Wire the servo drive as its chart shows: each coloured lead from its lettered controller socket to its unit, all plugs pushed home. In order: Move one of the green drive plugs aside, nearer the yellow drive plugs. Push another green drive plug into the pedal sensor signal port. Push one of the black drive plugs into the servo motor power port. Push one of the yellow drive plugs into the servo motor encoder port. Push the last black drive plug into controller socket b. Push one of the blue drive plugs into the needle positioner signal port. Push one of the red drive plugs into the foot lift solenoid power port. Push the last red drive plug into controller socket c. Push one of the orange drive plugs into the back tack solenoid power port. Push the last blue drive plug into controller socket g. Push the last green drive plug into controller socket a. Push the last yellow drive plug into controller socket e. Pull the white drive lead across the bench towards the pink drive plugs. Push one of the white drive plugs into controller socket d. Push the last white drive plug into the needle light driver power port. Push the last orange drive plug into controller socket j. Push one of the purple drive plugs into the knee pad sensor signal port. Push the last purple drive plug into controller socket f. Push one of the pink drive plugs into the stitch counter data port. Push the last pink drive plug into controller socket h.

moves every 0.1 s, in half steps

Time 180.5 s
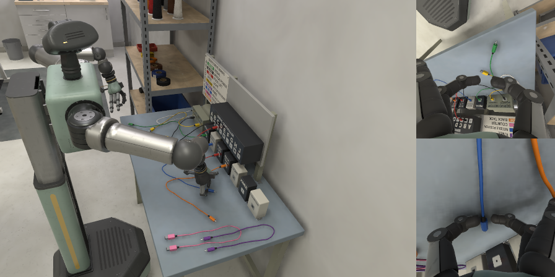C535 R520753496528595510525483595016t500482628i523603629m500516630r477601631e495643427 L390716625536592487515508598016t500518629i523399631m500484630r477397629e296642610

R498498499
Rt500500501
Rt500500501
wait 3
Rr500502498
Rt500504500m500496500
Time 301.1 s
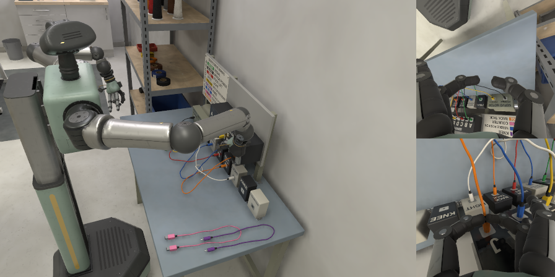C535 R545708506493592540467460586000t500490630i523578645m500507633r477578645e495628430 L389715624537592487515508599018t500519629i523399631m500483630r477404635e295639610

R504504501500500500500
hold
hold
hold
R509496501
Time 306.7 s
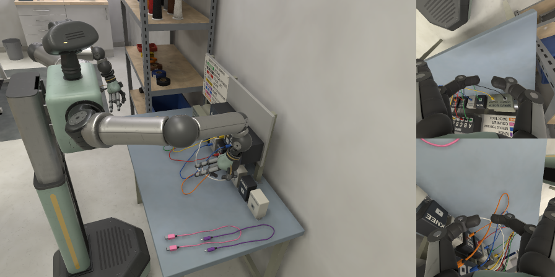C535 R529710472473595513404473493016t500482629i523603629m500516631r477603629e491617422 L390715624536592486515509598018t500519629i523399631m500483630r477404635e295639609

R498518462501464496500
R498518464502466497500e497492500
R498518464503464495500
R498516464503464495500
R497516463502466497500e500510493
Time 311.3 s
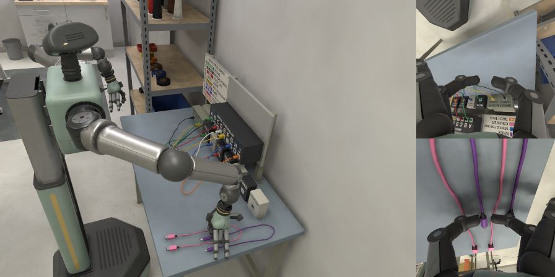C535 R525751428480597486530492405016t500482629i523603629m500516631r477603629e488637409 L390715624536592486515509599018t500519629i523399631m500483630r477404635e295640609

R498508499
R497508500
R497508500
R498508499
R498508499
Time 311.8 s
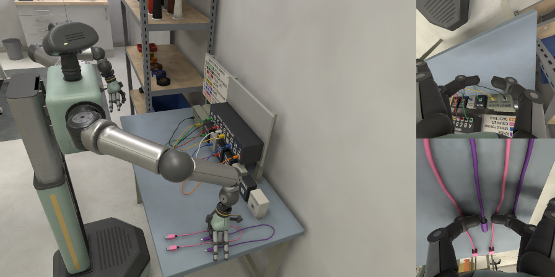C535 R524753428480597486530492405016t500482629i523603629m500516630r477603629e488639409 L390715624536592486515509598018t500519629i523399631m500483630r477404635e295640609

R498498499
hold
hold
hold
hold
Rt500500501
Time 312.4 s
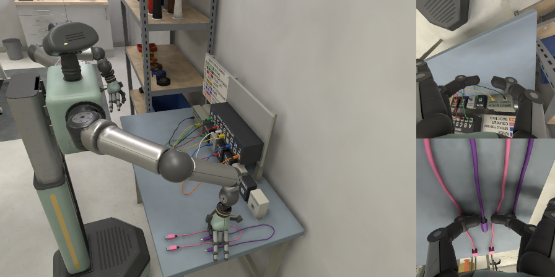C535 R524753428480597486530492405016t500482629i523603629m500516631r477603629e488639409 L390715624536592486515509599018t500519629i523399631m500483630r477404635e295640609

Rt500502501m500498500
Rt500505500m500495500
hold
Rt500505500m500495500
Rt500504500m500495500
Rt500504500m500495500
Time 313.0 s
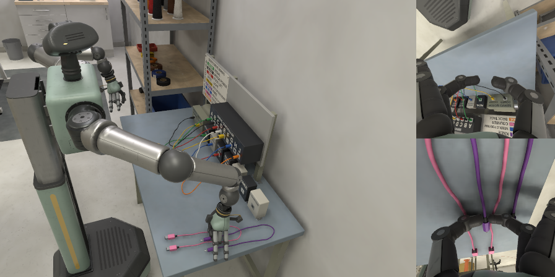C535 R524753428480597486530492405006t500487629i523603629m500511631r477603629e488638409 L390715624536592486515509599018t500519629i523399631m500483630r477404635e295640609

Rt500504500m500495500
Rt500504500m500494500
Rt500500499m500498499
Rt500503497i500498502m500493496r500497502
Ri500497503r500496504
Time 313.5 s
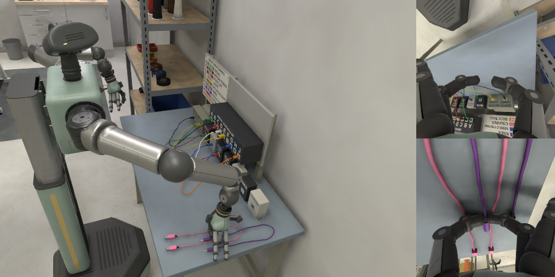C535 R524753428480597485530492405002t500489629i523602630m500509631r477601630e488638409 L390715624536592486515509599018t500519629i523399631m500483630r477404635e295640610

Rr500495504
R499500502t500504498i500497503m500492496r500495504
Ri500497502
Rt500505497i500497502m500491495r500496503
R499492502i500497502m500490495r500496503e503492507 Le500486503
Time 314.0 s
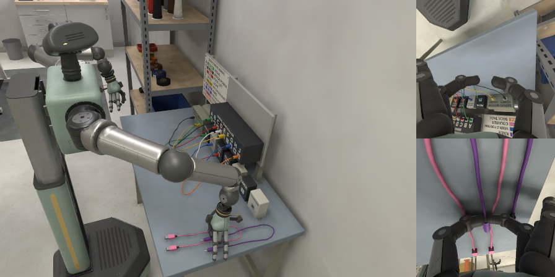C535 R524753428479597486530492405001t500490629i523597634m500509631r477595635e488638409 L390715624536592486515509599018t500519629i523399631m500483630r477404635e295640610

R500470500t500506496i500495504m500489494r500496503
R498450499500502500500i500494505m500489494r500496503
R496442502500512500500i500493505r500494504
R498442506497522500500r500493504
R497458508496530499500r500493504
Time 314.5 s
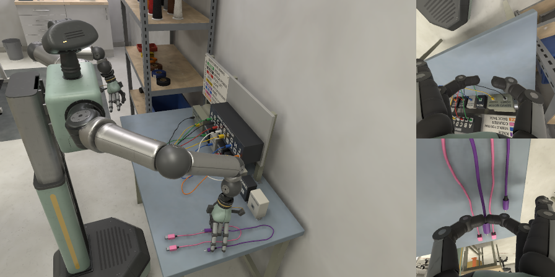C535 R524741429478597487522492403001t500490629i523590639m500508631r477588640e487632406 L390715624536592486515509598018t500519629i523399631m500483630r477404635e295638610

R497472510496536499500i500496503r500493504
R497478510496536499500i500495503r500493504
R500478514496536499500t500507496i500496502m500488493
R498482516497536500500t500508495i500499500m500487492r500496502
R496484519497536500500t500507496i500498501m500488493
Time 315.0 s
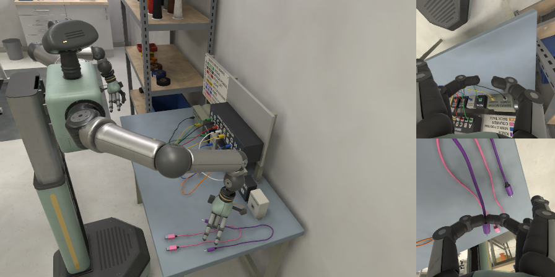C535 R524734433475596491484487402000t500490629i523585642m500508631r477579645e487632406 L390715624536592486515509599018t500519629i523399631m500483630r477404635e295638610

R495486521496538502500t500508495i500496502m500486491
R498490523496536502500t500510494m500484490r500499500
R498494523496536499500t500511493m500482488r500499500
R498494523496536499500t500509494i500498501m500485490r500498500
R498496523496536502500t500509495i500498501m500486491e506498509
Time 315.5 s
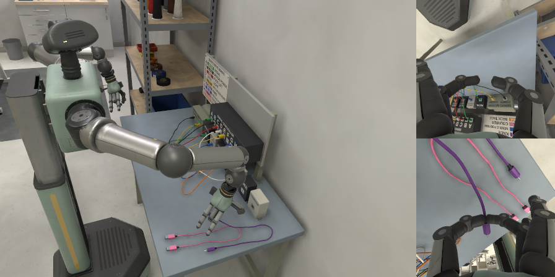C535 R524732440472596497451483414000t500490629i523580644m500508631r477577645e487632407 L390715624536592486515509598018t500519629i523399631m500483630r477404635e295638610

R500498524498536503500t500509494m500485490e509490519
R500498524496536502500t500509495m500486491e507490515
R502498521497532500500t500510494m500484489r500501500
R500500510500518500500t500511493m500482488
Rt500509494i500499500m500484490
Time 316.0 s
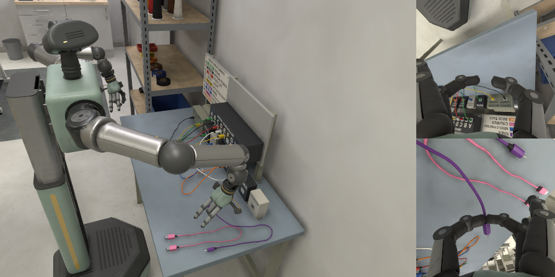C535 R524732445471596502431480430000t500490629i523579645m500508631r477578645e489631410 L390715624536592486515509598018t500519629i523399631m500483630r477404635e295638610

Rt500506496m500489493r500499501
R497498500500500500500i500499500
Ri500499500
hold
R499498502500504500500
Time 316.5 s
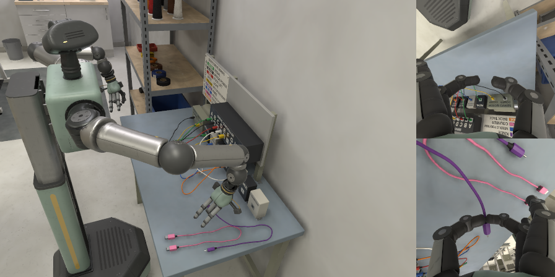C535 R524732445471596502431480430000t500490629i523577645m500508631r477577646e489632410 L390715624536592486515509599018t500519629i523399631m500483630r477404635e295638610

R502500511497518500500
R504500518496532502500r500501499
R505502521496536502500
R506504522498536503500
R506504522499536502500
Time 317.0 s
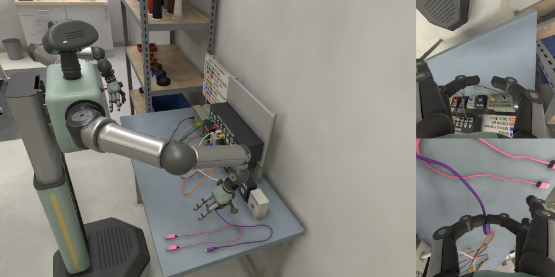C535 R526733451470595508414477454000t500490629i523577645m500508631r477577645e490634412 L390715624536592486515509598018t500519629i523399631m500483630r477404635e295638610

R509504521499538502500
R509506519498538503500t500507496
R510506520499536504500t500508495m500487491
R510506520499536504500t500510494m500485490
R513506519500536503500t500508495m500487492
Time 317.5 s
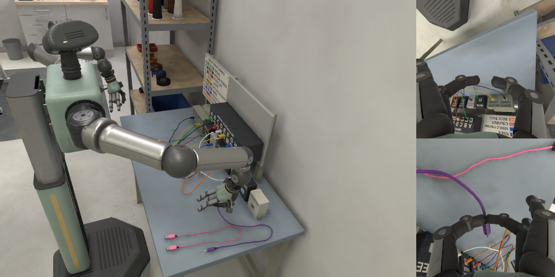C535 R529735457471594517405473487000t500490629i523577645m500508631r477577645e490637413 L390715624536592486515509599018t500519629i523399631m500483630r477404635e295638610

R512508518500536503500m500488492
R513508517499538504500t500506496m500489493
R513508517499538504500
R513508517500536503500t500507495m500488492
R513508517500536503500t500506496m500489493
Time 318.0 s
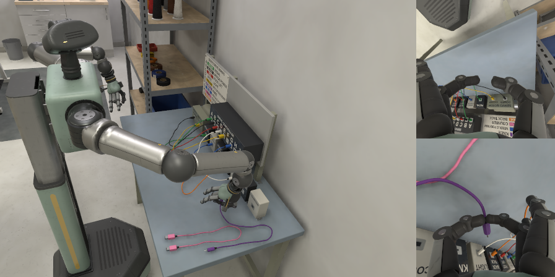C535 R533738462475593526407469521000t500490629i523577645m500508631r477577645e490642413 L390715624536592486515509598018t500519629i523399631m500483630r477404635e295638610

R513508517502536504500
R512508518502538504500t500507496
R512508518502538504500e497508493
R512508518503536502500m500488492
R512508518502536501500t500509495m500486491
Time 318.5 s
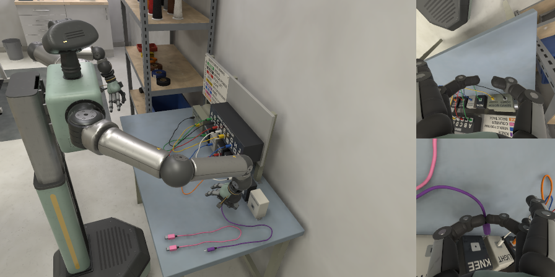C535 R537741468482592535421466551000t500490629i523577645m500508631r477577645e489645411 L390715624536592486515509598018t500519629i523399631m500483630r477404635e295638610

R512508518502536504500t500507496m500488493
R512506518503536502500m500489493
R510506517503538502500
R510506520503538502500
R510506520503536502500m500488492
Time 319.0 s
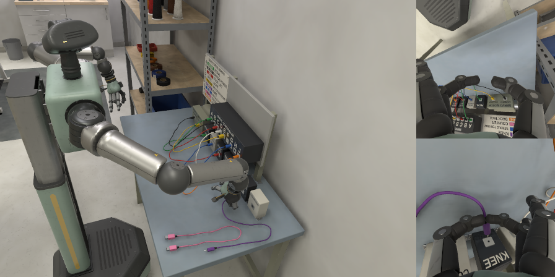C535 R541743473493591541445462575000t500490629i523577645m500508631r477577645e487649407 L390715624536592486515509598018t500519629i523399631m500483630r477404635e295638610

R508506520503536502500m500489493
R508506520503536502500
R507506525504532501500
R507508532503518500500m500488492
R507508535502506501500m500489493
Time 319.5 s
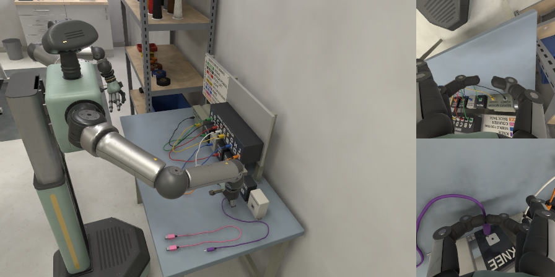C535 R544745481503590544466460585000t500490629i523577645m500508631r477577645e486653407 L390715624536592487515509599018t500519629i523399631m500483630r477404635e295638610

R505504523
hold
hold
hold
hold
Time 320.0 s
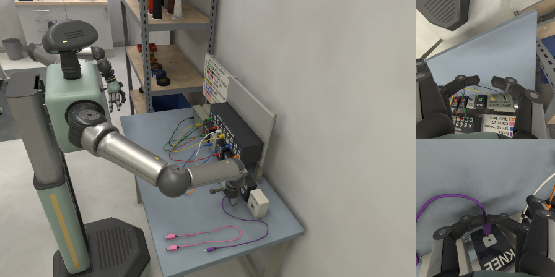C535 R544746483502590544467459585000t500490629i523577645m500508631r477577645e487654409 L390715624536592486515509599018t500519629i523399631m500483630r477404635e295638610

hold
R502498501499500502500
R503496502497498508500
R506494502495496511500
R505494503495498511500
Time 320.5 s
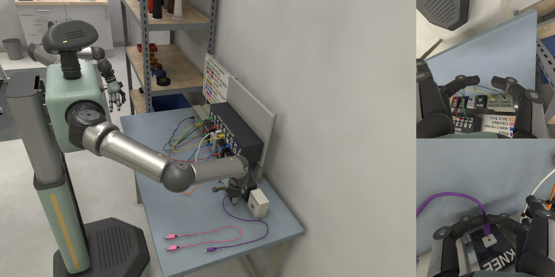C535 R546745483496591542468460586000t500490629i523577645m500508631r477577645e489653413 L390715624536592486515509599018t500519629i523399631m500483630r477404635e295638610

R505496503495498511500
R505496503496496512500
R505496503496496512500
R506496502495498511500
R506496502
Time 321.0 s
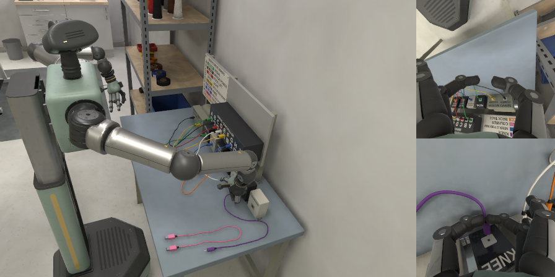C535 R547744484486591538470460586000t500490629i523577645m500508631r477577645e494652426 L390715624536592486515509599018t500519629i523399631m500483630r477404635e295638610

R505496503499500502500
R506498502
R506498502
R508498503
R508498503
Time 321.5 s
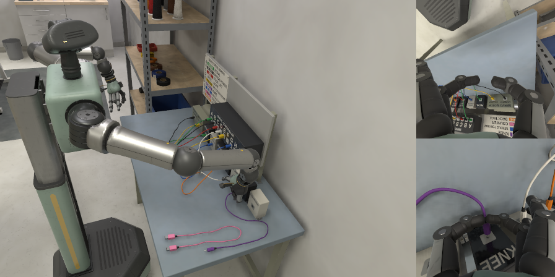C535 R550744485486592538470460586000t500490629i523577645m500508631r477577645e495652430 L390715624536592486515509599018t500519629i523399631m500483630r477404635e295638609

R506498502502500497500
R504498501503504492500
R506498499504506488500
R507496500505506486500t500508495m500486491
R510496503504504491500t500510494m500484490
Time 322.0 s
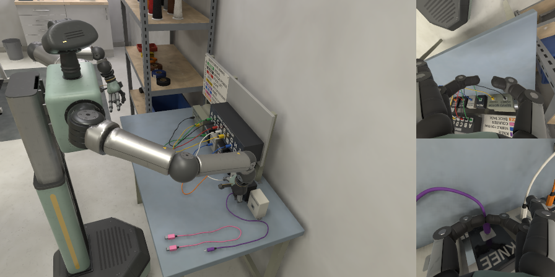C535 R551744486494591540470460586000t500490629i523577645m500508631r477577645e493653424 L390715624536592486515509598018t500519629i523399631m500483630r477404635e295638610

R512496504t500511493m500482488
R513496507t500512492m500480486
R515496506t500514491m500478484
R518494506
R520494507
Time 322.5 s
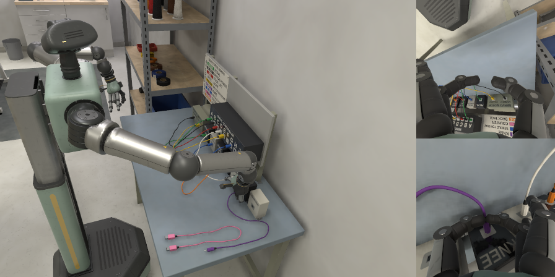C535 R553745486495591541470460586000t500490629i523577645m500508632r477577645e494653426 L390715624536592486515509598018t500519629i523399631m500483630r477404635e295638610

R519496508m500478483
R519494508
R523494509
R526494511
R531494512
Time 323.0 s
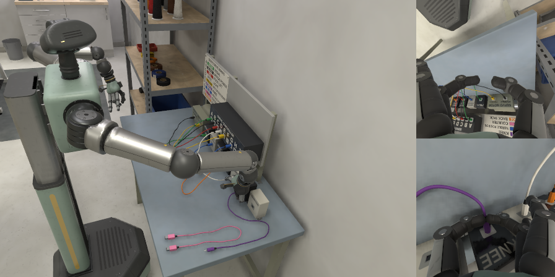C535 R553745486494591540470460586000t500490629i523577645m500508632r477578645e494654429 L389715624536592487515508598018t500519629i523399631m500483630r477404635e295638610

R503502500500500500500
hold
hold
hold
hold
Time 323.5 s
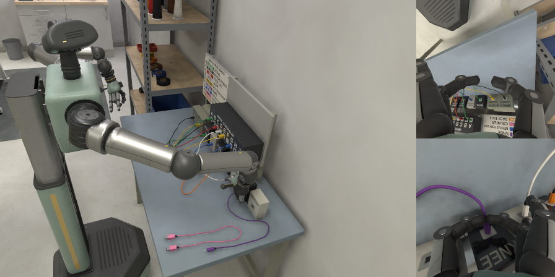C535 R553745486493591540469460586000t500491629i523577645m500508631r477578645e494654428 L390715624536592486515509599018t500519629i523399631m500483630r477404635e295638610

hold
R498500499500500500500
hold
hold
hold
R498498499
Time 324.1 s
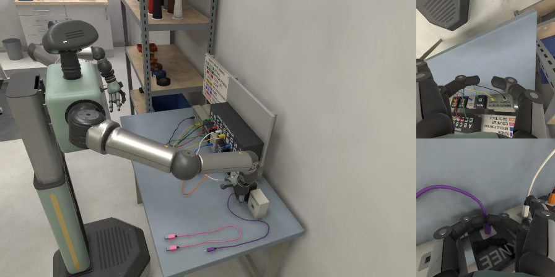C535 R553745486493591540469460586000t500491629i523577645m500508631r477578645e494653427 L390715624536592486515509599018t500519629i523399631m500483630r477404635e295638610

hold
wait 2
Ri500501500m500478484
R501498498t500509493i500507497m500484488r500507497
R504498498t500499498i500517491m500497496r500517491
Rt500493501i500519488m500507499
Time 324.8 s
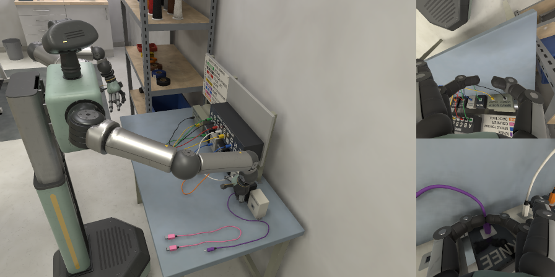C535 R553745486493591540469460586001t500490628i523588640m500509631r477588640e494653428 L390715624536592486515509598018t500519629i523399631m500483630r477404635e295638610

R503498500501502498500t500491501i500517488m500508499r500512493
Rt500491501m500509500r500509493
Rt500496500i500507494m500505500r500510492
Rm500501501r500510492
Ri500502498r500510491
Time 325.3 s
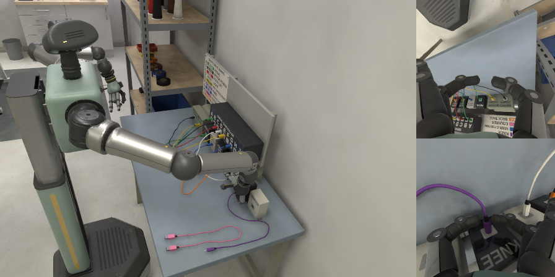C535 R553745486494591540469460586017t500482629i523602629m500517631r477600631e494654427 L390715624536592486515509598018t500519629i523399631m500483630r477404635e295638610

Rm500499500r500508492
R501496498r500506494
hold
R500494497
R500492497r500506494
R499488494r500506494
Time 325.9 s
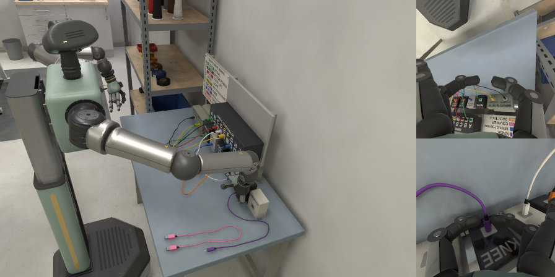C535 R554744486494591540469460586016t500482629i523602629m500516630r477605627e494653427 L390715624536592486515509598018t500519629i523399631m500483630r477404635e295638610

R498478486r500506493
R496466478500498500500
R494466471500488500500r500499500
R493472465498478499500r500498502
R493482465497470498500r500499502
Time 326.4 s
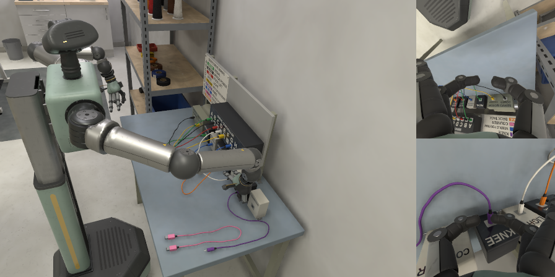C535 R553737479490592539459461582016t500482629i523602629m500516630r477604628e494649423 L390715624536592486515509599018t500519629i523399631m500483630r477404635e295638610

R492490470497464498500
R491494471498462496500r500499501
R492494470498464496500
R489494470498464496500
R488496469498464496500
